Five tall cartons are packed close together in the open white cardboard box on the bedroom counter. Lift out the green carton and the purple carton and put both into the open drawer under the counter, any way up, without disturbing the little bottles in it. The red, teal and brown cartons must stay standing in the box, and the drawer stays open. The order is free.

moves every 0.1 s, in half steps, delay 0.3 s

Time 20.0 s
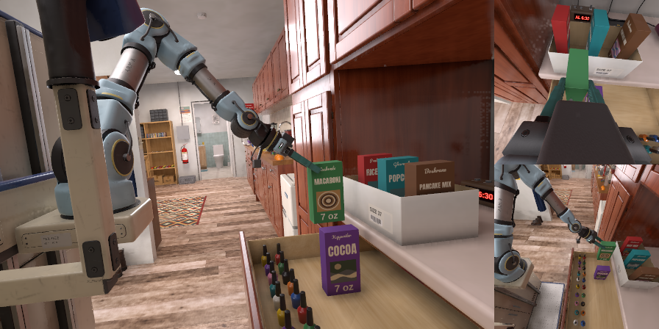C507 R547541451579561506508500400041e438433449

R499590498
R499574498
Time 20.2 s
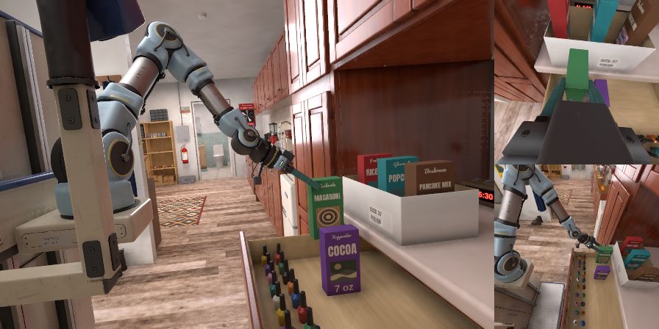C507 R546553451579561506508500400041e444441456

R499554498
R499540498
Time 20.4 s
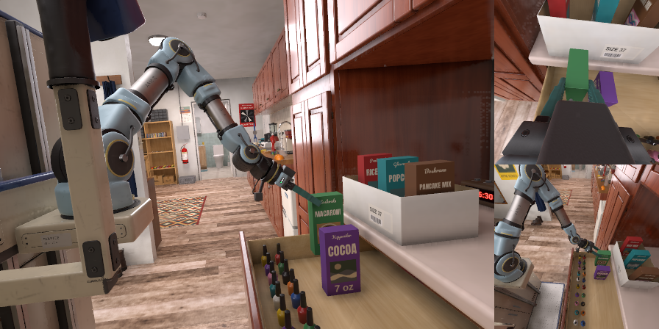C507 R546564451579561506508500400041e450450462

R499530498
R500522500
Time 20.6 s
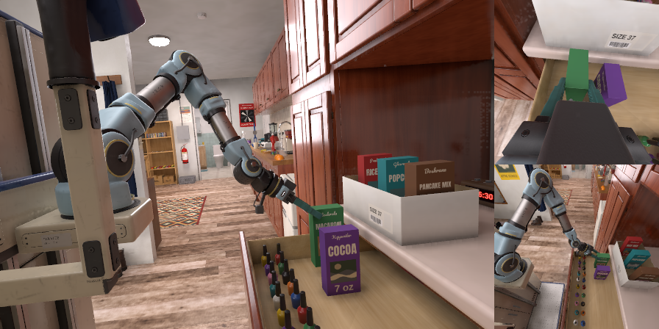C507 R546573451579561506508500400041e454457466

R499510498
hold
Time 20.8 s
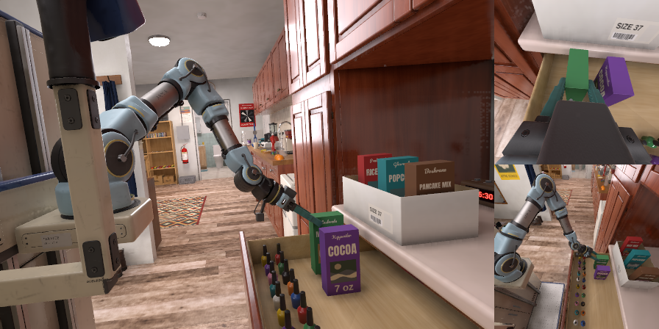C507 R546578451579561506508500400041e456461468

hold
R499504498500500503539
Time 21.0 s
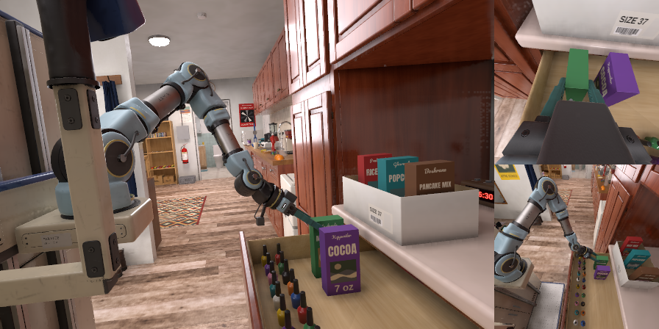C507 R546580451579561506508500400041e457464469

hold
R499500498
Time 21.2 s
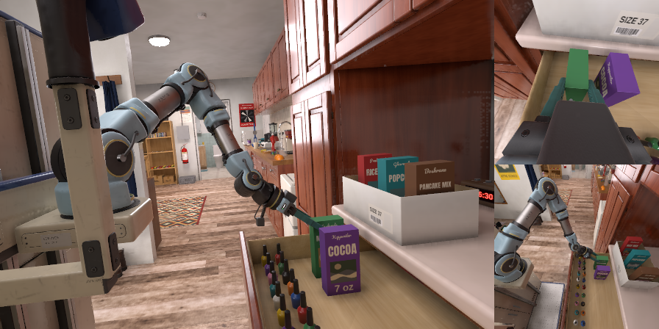C507 R546580451579561506508500400041e456464469

R499492498
R496478498
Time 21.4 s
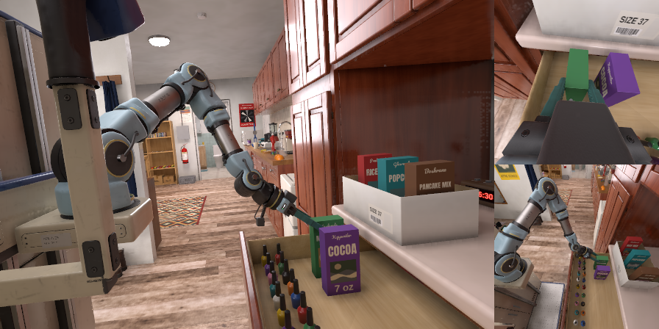C507 R546580451579561506508500400043e457464469

R494462499
R492438499e468448479
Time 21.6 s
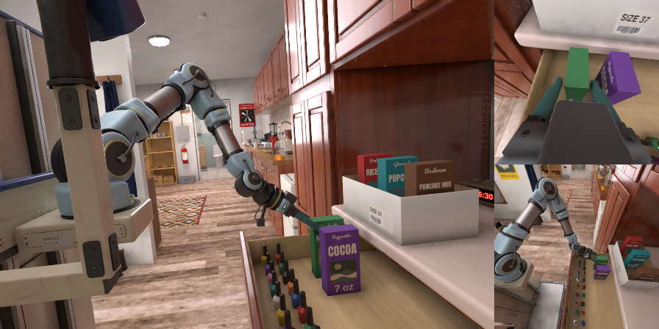C507 R546581451579562506508500400061e457464469

R486420498e455434469
R480408498e447422458
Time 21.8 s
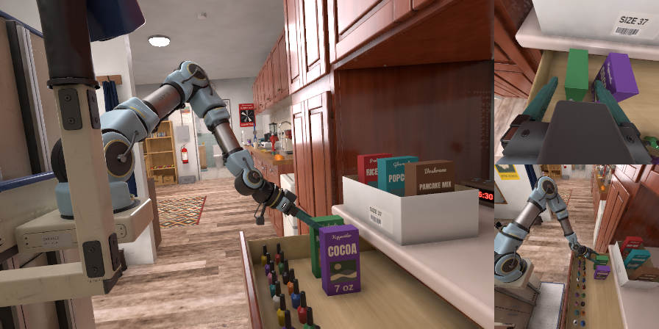C507 R546579451578562506508500400079e456462468

R478408497e443424453
R478418497e444436458
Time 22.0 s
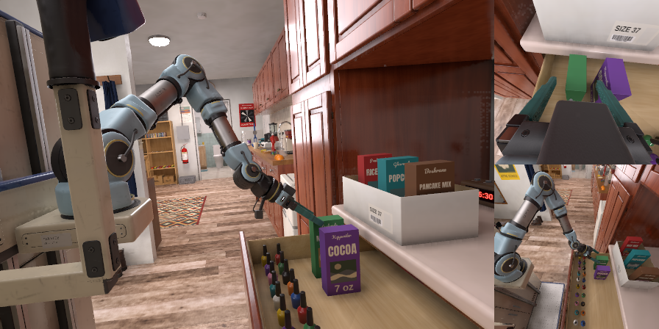C507 R545573451578562506508500400080e453456466

R480434498e452452464
R489452499e463468473
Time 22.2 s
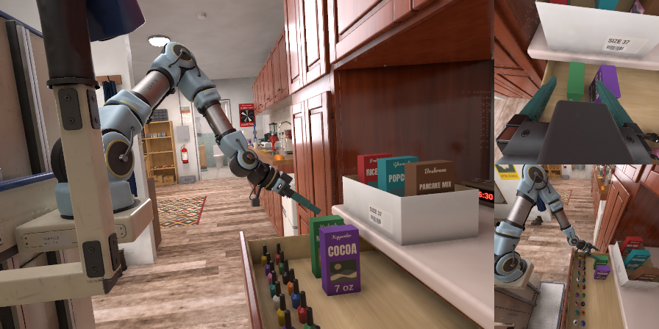C507 R543563451578562506508500400080e447448461

R493470498e476482483
R494484499e487490493
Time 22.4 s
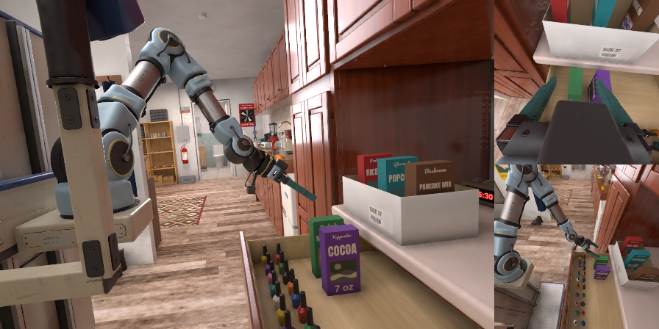C507 R541554451578562506508500400080e441440456

Re496496498
hold
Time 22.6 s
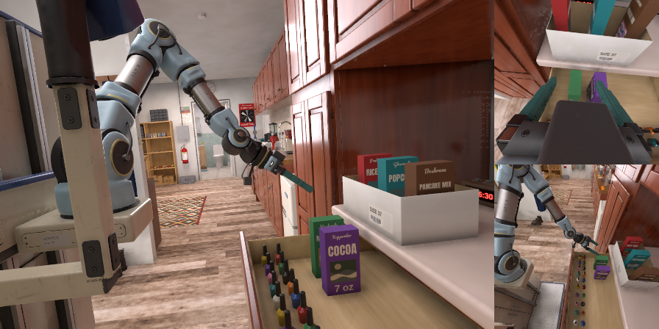C507 R539549450578562506508500400080e437436453

hold
hold
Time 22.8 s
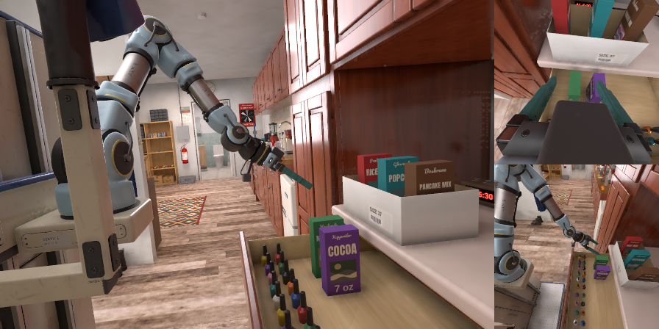C507 R539547450578562506508500400080e436435451

hold
R502498499
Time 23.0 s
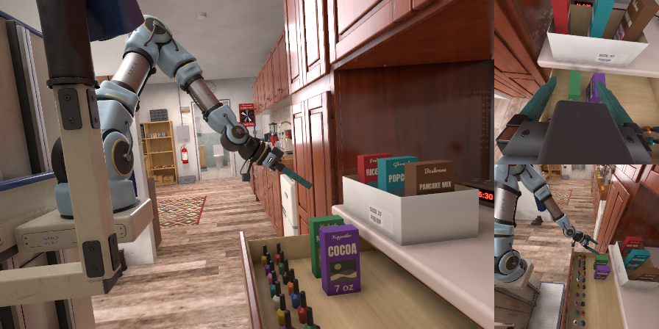C507 R539547450578562506508500400080e436435451

hold
hold
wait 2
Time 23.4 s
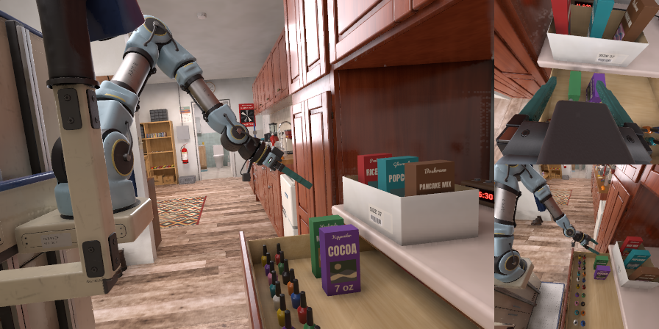C507 R539547450578562506508500400080e436435451

hold
hold
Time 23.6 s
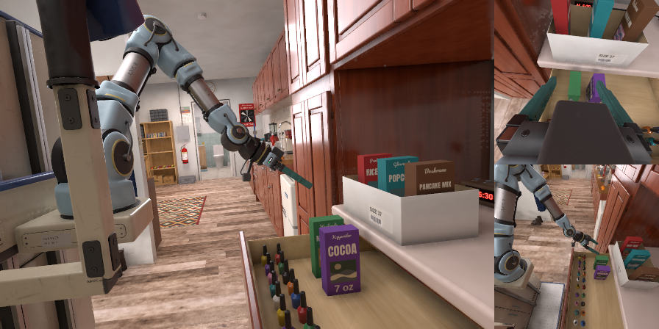C507 R539547450578562506508500400080e436435451

hold
hold
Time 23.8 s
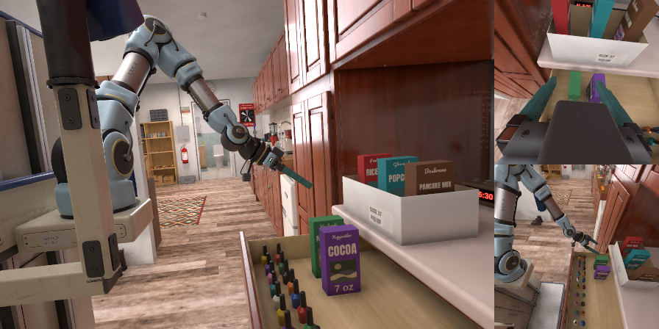C507 R539547450578562506508500400080e436435451

hold
hold
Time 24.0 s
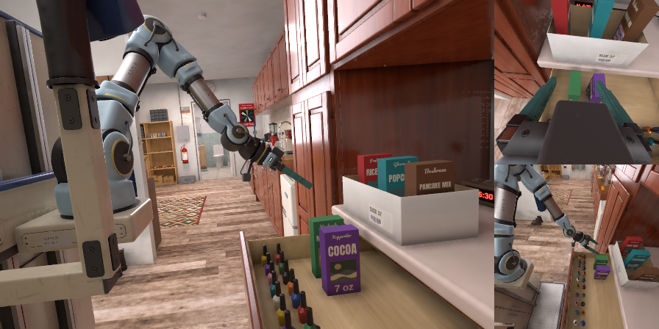C507 R539547450578562506508500400080e436435451

hold
hold
